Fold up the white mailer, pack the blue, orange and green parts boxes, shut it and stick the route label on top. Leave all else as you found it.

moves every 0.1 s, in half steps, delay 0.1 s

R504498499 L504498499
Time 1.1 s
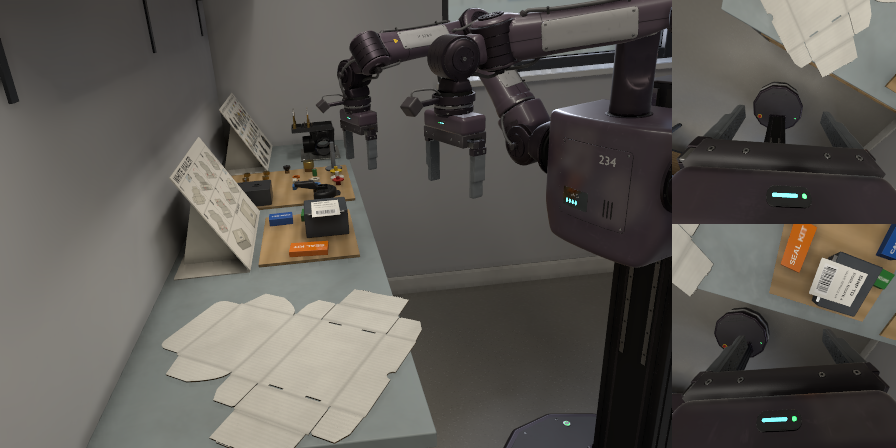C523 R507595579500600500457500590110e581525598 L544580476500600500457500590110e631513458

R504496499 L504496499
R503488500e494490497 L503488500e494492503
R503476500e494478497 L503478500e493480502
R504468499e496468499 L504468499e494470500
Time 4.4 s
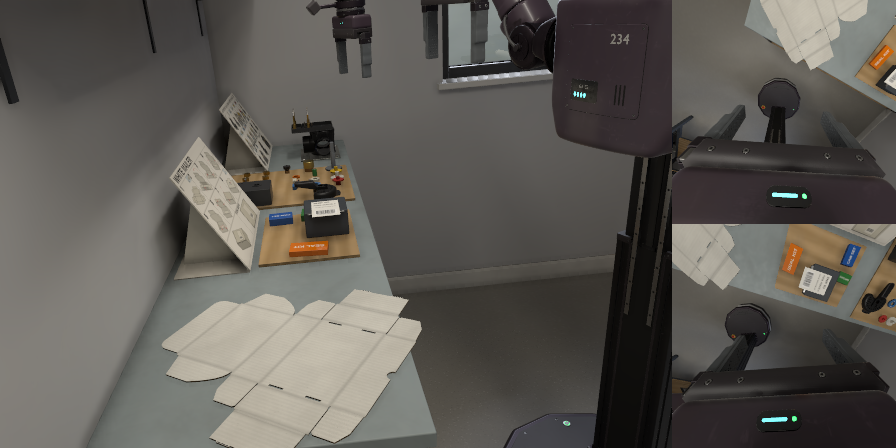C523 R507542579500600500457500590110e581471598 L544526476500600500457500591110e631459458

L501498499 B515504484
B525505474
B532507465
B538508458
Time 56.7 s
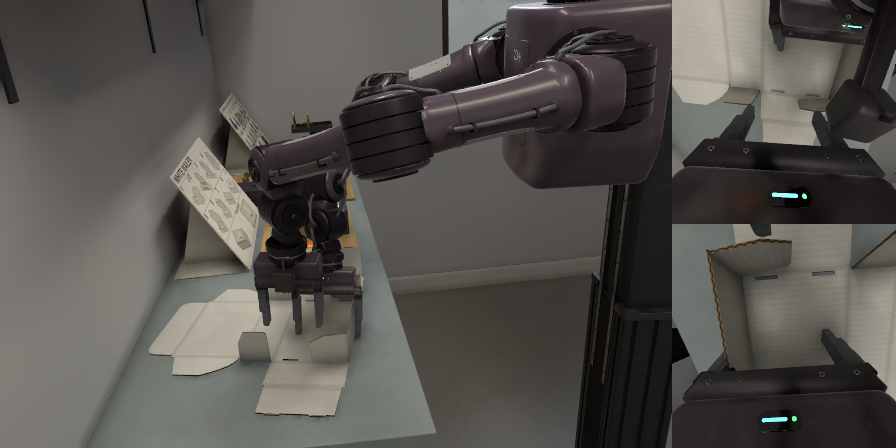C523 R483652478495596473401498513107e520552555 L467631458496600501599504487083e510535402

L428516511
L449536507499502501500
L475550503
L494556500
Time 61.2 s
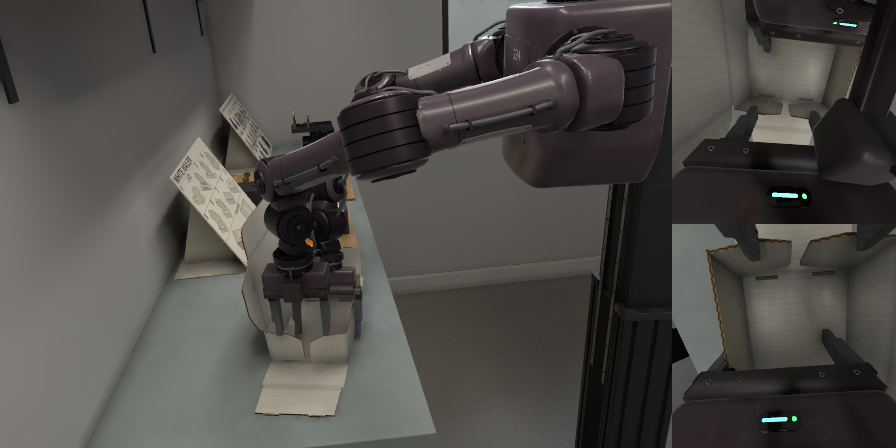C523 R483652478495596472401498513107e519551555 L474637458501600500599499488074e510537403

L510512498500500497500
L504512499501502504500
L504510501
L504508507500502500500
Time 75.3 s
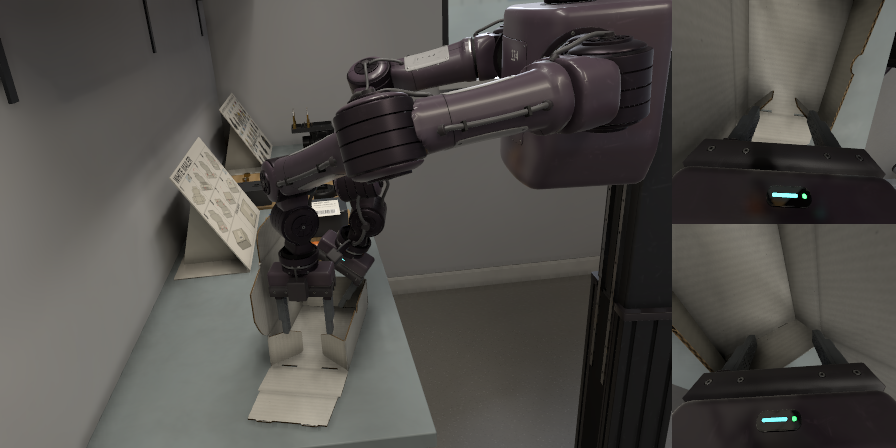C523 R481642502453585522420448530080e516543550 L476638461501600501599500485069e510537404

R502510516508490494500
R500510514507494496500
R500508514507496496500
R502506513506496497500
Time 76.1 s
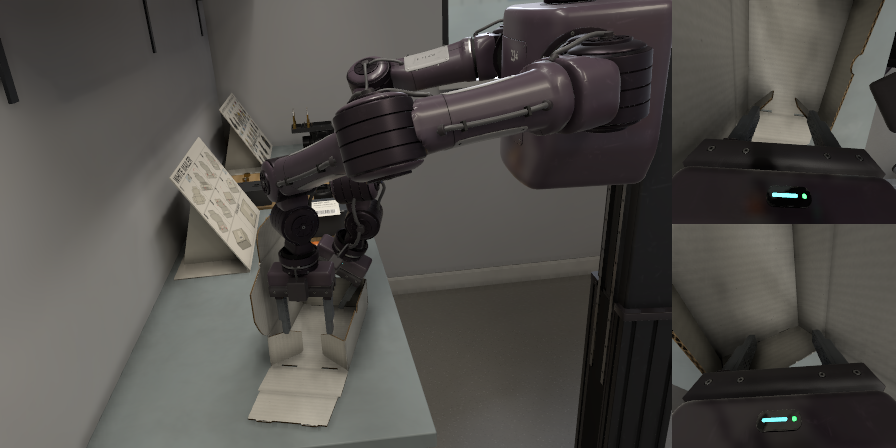C523 R480644503455587522416451522080e516543550 L476638461501600501599500485069e510537403

R503502511
hold
hold
hold
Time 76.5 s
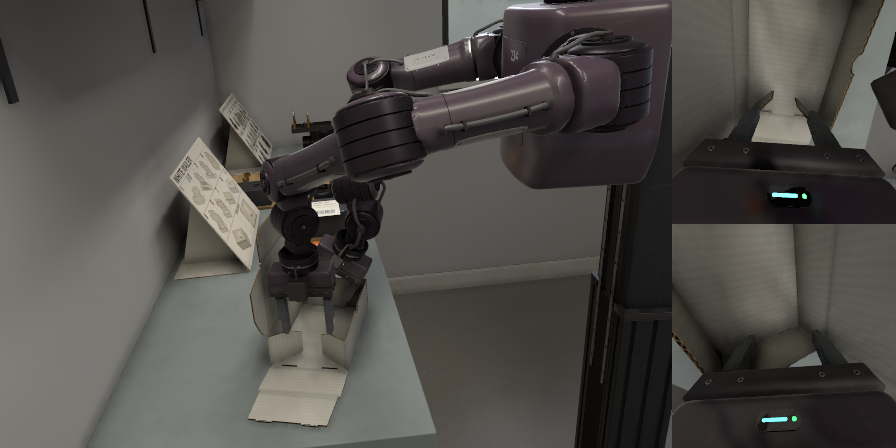C523 R480644504455586522416451521081e516543550 L475638461501600501599500485069e510537403

hold
hold
hold
hold
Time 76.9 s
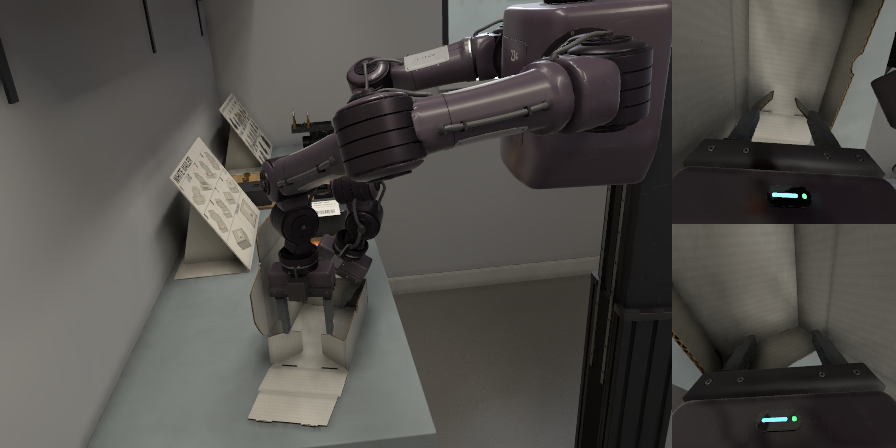C523 R480644504455586522416451521081e516543550 L475638461501600501599500485069e510537403

hold
R501496501
R498490493500502503500
R500484489499504507500e497494486
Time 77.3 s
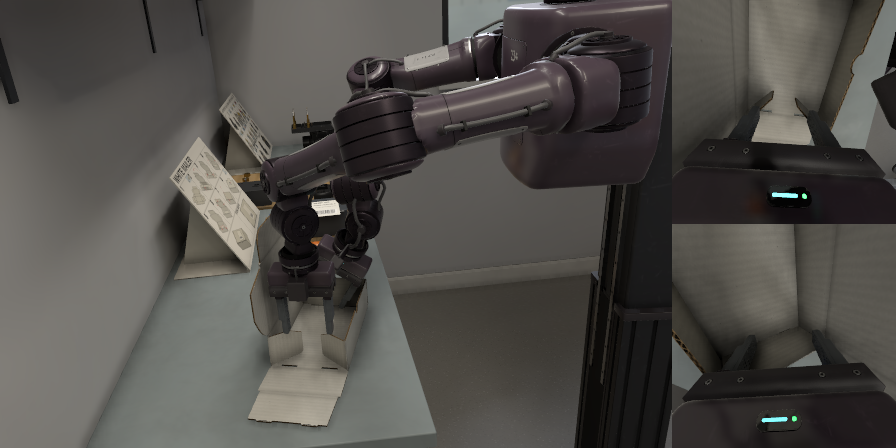C523 R480644504455586523416451521081e516543550 L475638461501600501599500485069e510537403

R503482489499506510500e497494483
R504482490499506510500
R503486491499506507500
R501492496
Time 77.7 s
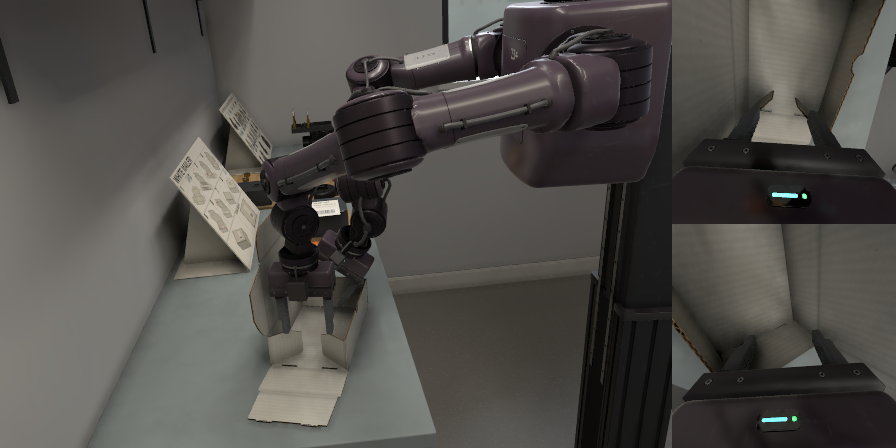C523 R480641501450584523420445525080e516542547 L475638461500600500599500485069e510536404

hold
hold
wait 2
R500500503
hold
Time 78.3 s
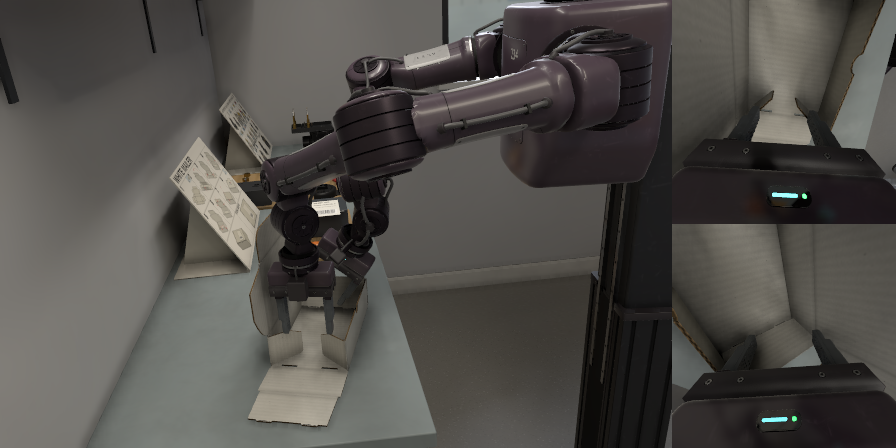C523 R480640501449583524421444526080e515542547 L475638461500600500599500485069e510536404

hold
hold
R503498506497506503500
R504494510493514507500
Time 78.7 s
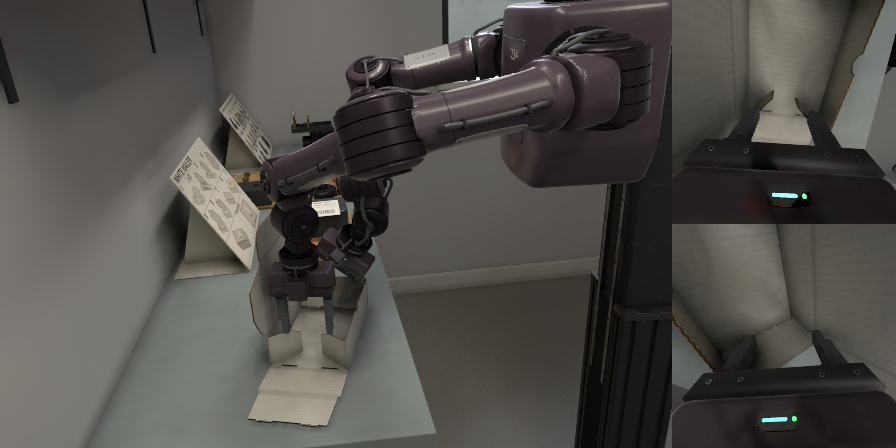C523 R480639501449583524421444527080e515542547 L475638461500600500599500485069e510536404

R506494511490516507500
R506494511490514507500
R504498513
R503504511501500501500
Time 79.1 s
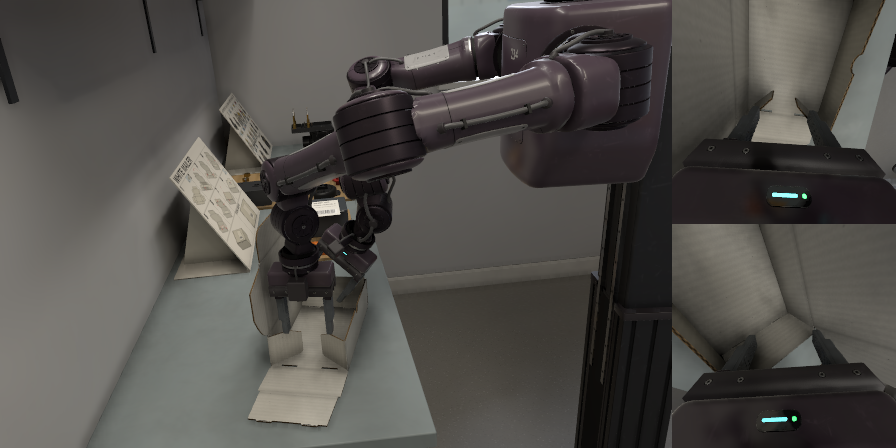C523 R481638504448582524428443539081e516542550 L475638461500600500599500485069e510536404

R502508510506494497500
R500510508507490493500
R500512511507490493500
R500514511507490493500
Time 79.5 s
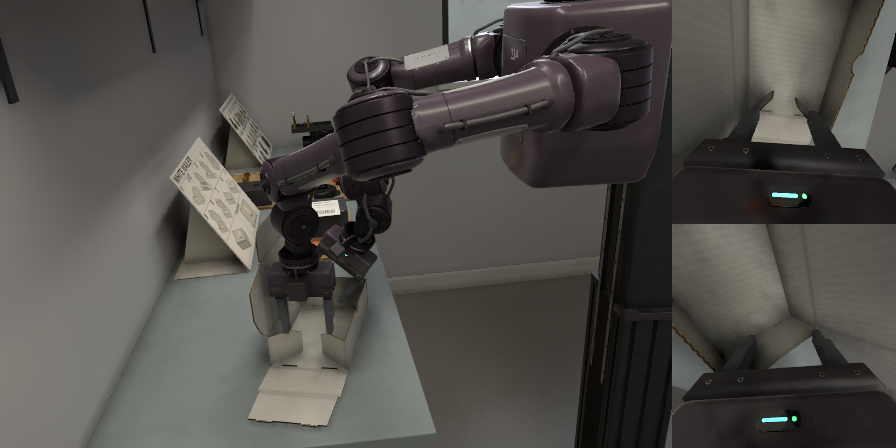C523 R481640504449583523425444535081e516542551 L475638461500600501599500485069e510536404

R500514511507492493500
R500514511507494493500
R500518511505494491500
R500520511503494491500
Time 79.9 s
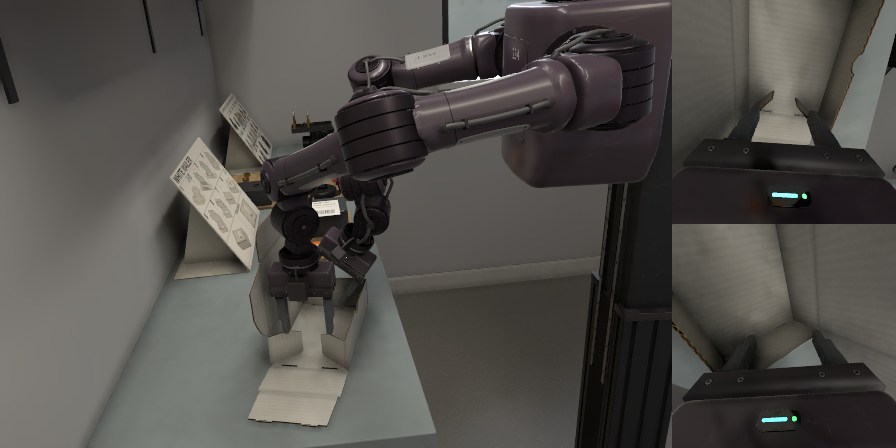C523 R481641505450583523422445529081e516542551 L475638461500600501599500485069e510537404

R499522510503496491500
R497524511501498490500
R497522511501498490500
hold
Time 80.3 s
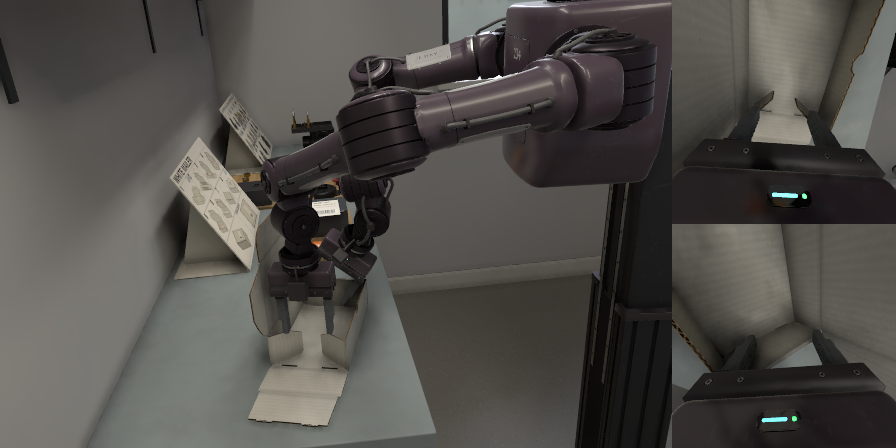C523 R481642505450583523421445526081e516542551 L476638461500600501599500485069e510537404

hold
R499518510
R497510503
R496502493498500490500
R498498479488502486500
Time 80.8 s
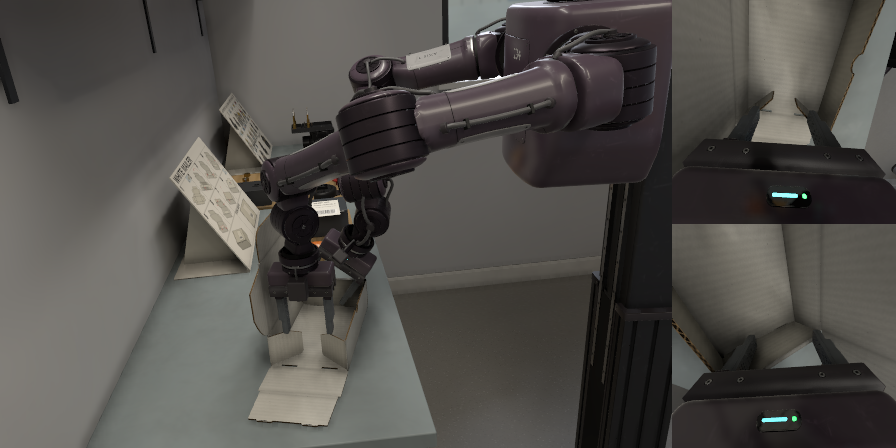C523 R481642505450583523420445526081e516542551 L476638461501600501599500485069e510537404

R504498467476506482500e503490525
R511498463470508479500
R511496466469506481497
R512504470471500481500
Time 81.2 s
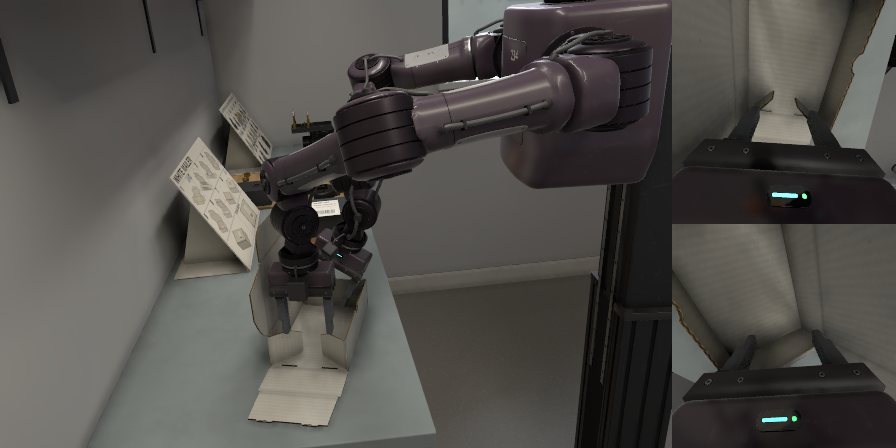C523 R482641499460591513417458536081e517541555 L475638461500600500599500485069e510537404

R511510471476494479494
R507516476481484476500
R504522482487476476496
R505524483488474478500
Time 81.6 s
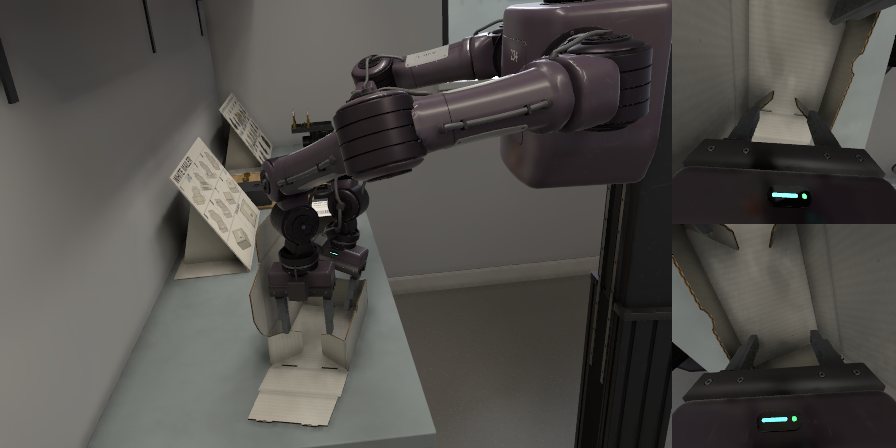C523 R483643493476597494410480538075e519543561 L475638461500600500599500485069e510537403

R504526484488476480500
R503530491493484487500
R503534497499492496500
R503532497
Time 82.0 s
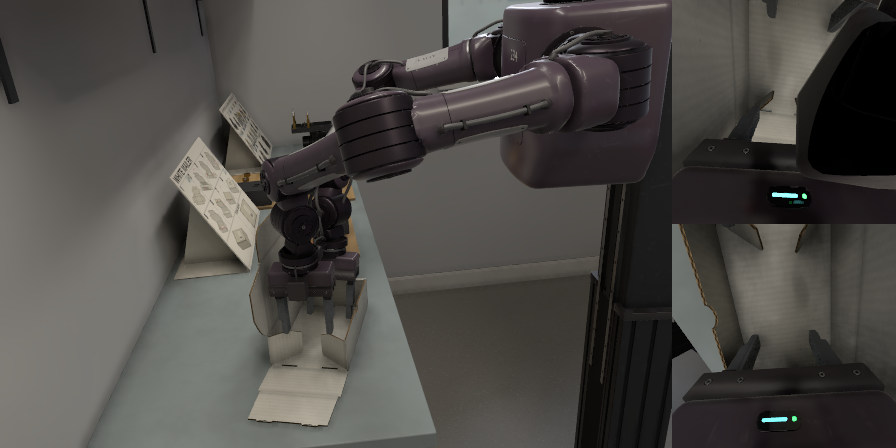C523 R484649490492598484403496523071e519546560 L475638461500600500599500485069e510537403

R501526499500500500500e498508487
R500528500
hold
hold
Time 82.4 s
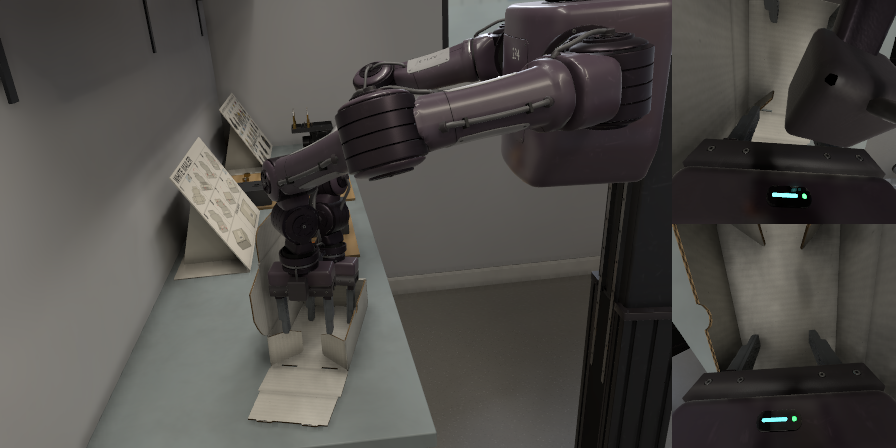C523 R484652490494598483402498521071e519546558 L475638461500600500599500485069e510537404

R501524501 L506492494
L504470490500502497504
L498454470503502500500
L495454442504504501507
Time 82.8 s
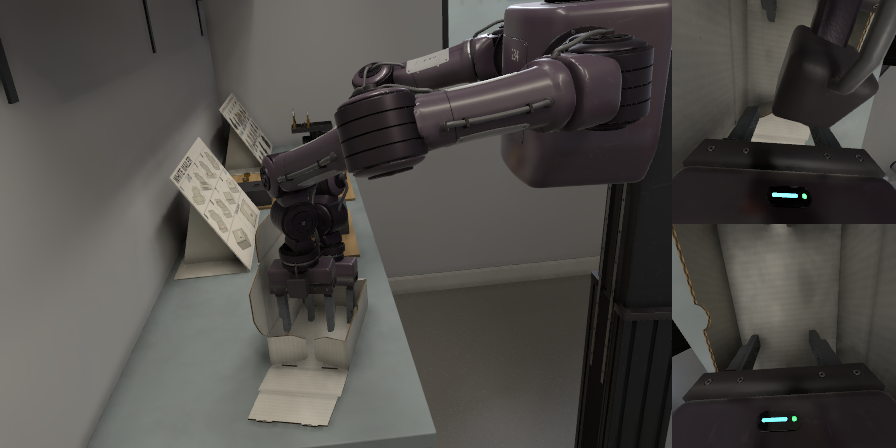C523 R484652490496598483402499521071e519546558 L476635460501600500599499485070e510535402

L491472420506506500500
L488494408507506498491
L485510406503506500500
L481518404496504501460e521494464
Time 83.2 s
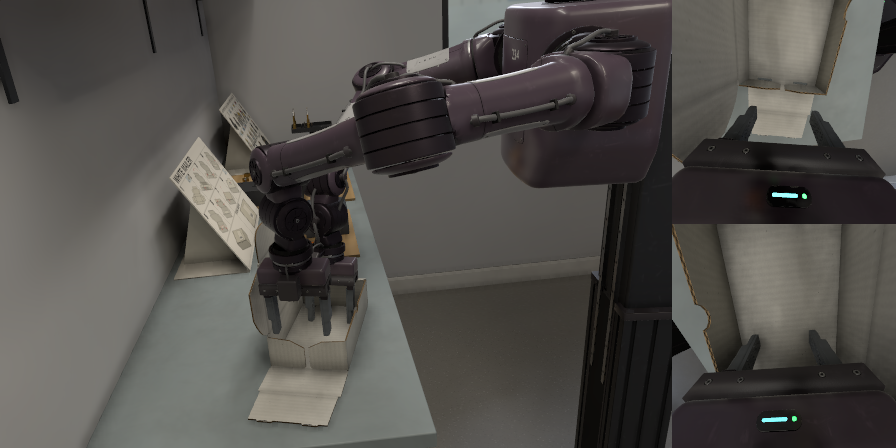C523 R484652490496598483402499521070e519546558 L474629443501600504598500481077e516531388

L478528407490502502460
L476538413486502503460
L480554425483504503460
L483562442482506505470
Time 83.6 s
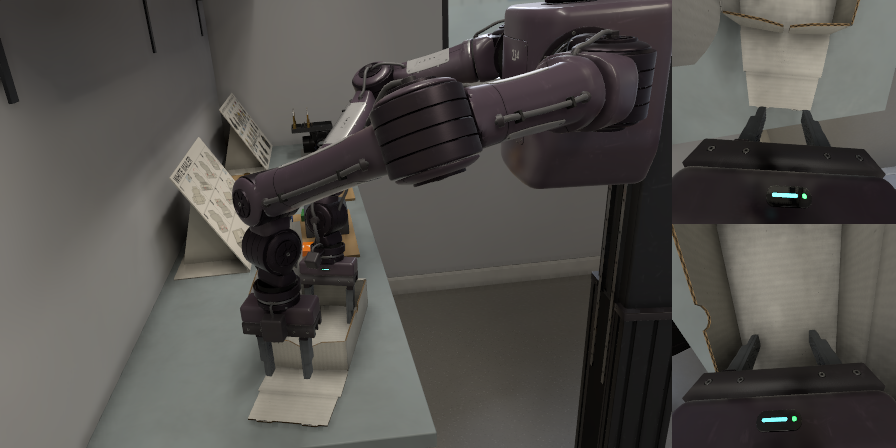C523 R484652490496598483402499521071e519546558 L469635423500600498598500478044e520532382

L489558465485506505500
L494546486490506502500
L499526496494504500500
hold
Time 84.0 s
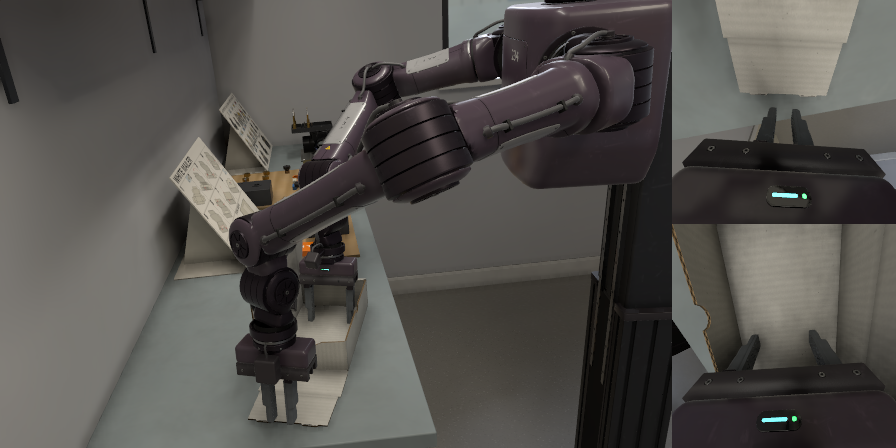C523 R484652490496599483402499521071e519546558 L467647414497599487597499474014e518537386

hold
hold
hold
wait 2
L503500503
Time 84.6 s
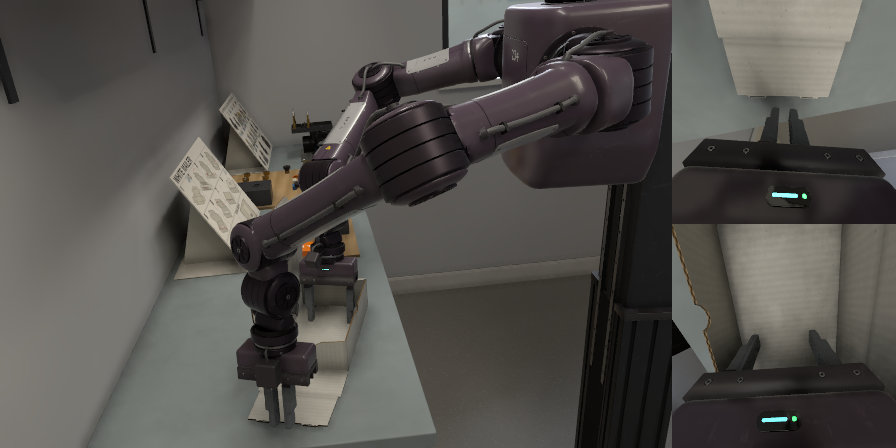C523 R484652490496598483402499521071e519546558 L467648414497599486596499473014e517538386

hold
hold
hold
L500512503
L500522506
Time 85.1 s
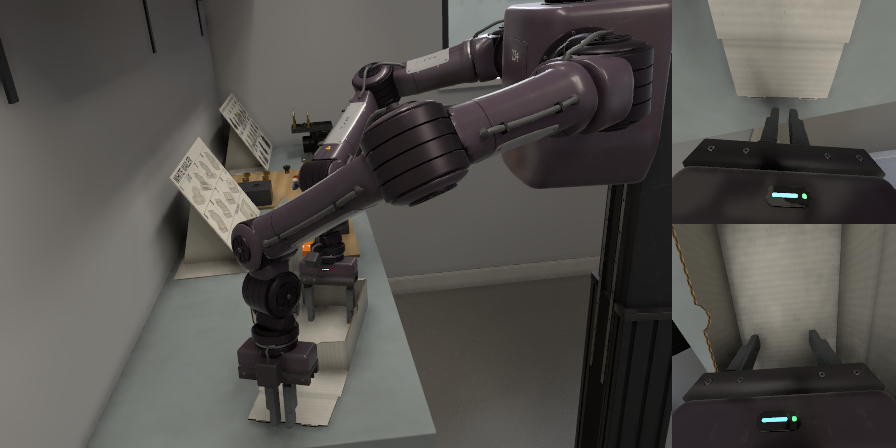C523 R484652490496598483402499521071e519546558 L467648414497599486596499473014e517538386

L500522506
L501516504
L502508510
L505502515
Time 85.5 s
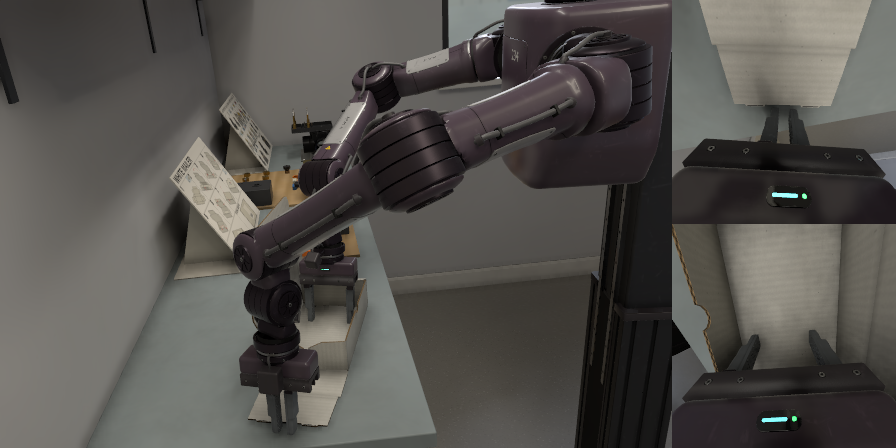C523 R484652490496598483402499521071e519546558 L467653415497599486596499473014e517540388

L505502518
L505502515501500501500
L503500514503500508500
L503500514506502514500e510492481
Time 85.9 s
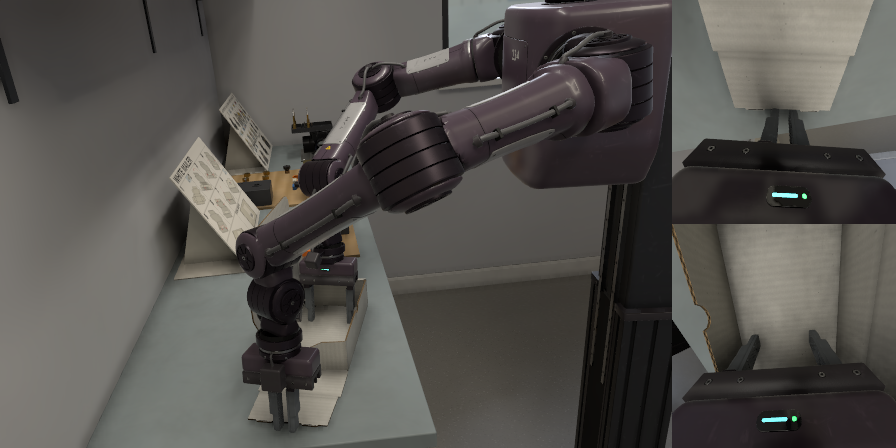C523 R484652490496599484402499521071e519546558 L467653416496599486597500474014e516541388

R501522499 L503498514506502517500
L504498513506498517500
L504500513509486511500
L506500511509476505500
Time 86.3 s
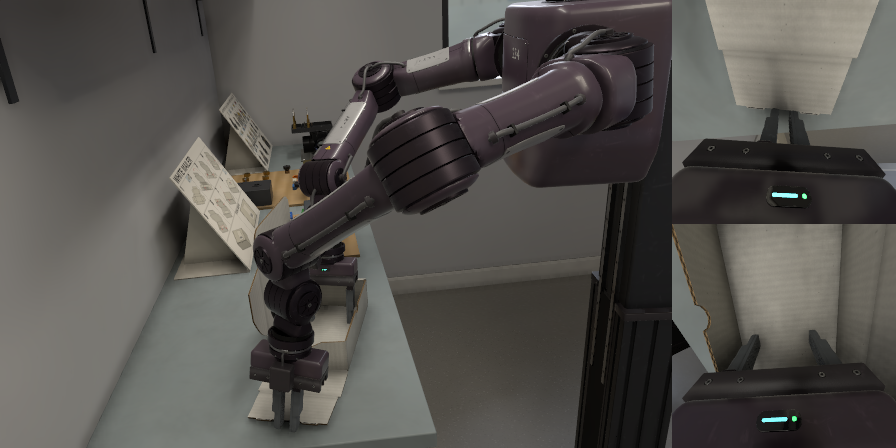C523 R484652490496599484402499521070e519546558 L467652417484598487596513475014e520539383

L504498513508484500500
L503496514507496496500
L503490514508502494500
L503484517511504494500
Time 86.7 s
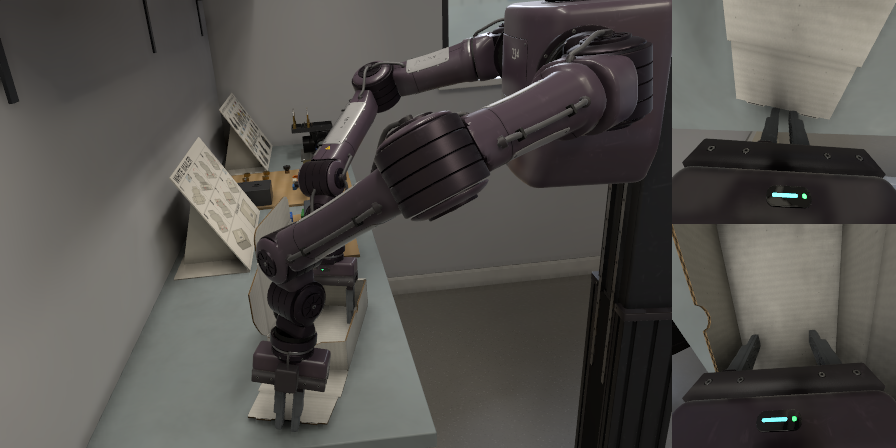C523 R484652490496599484402499521071e519546558 L468652416484598489598515487014e521540381

L503480517515504493500
L503478520517504491500
L505476524513510490500
L506472531507514490500
